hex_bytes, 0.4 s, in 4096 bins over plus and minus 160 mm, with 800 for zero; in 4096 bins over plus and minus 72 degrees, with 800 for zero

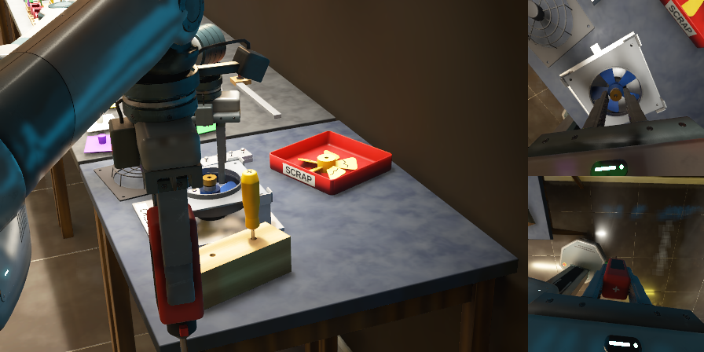R -96 420 685, 1 100 0, 23 0 -97, 42. L -127 688 1482, 0 100 0, 100 0 2, 36. Base. Camera 777, -1 42 91, 100 3 0

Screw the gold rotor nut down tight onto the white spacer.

800800800800800800C148077F87FE7F58077F6FFA800800800
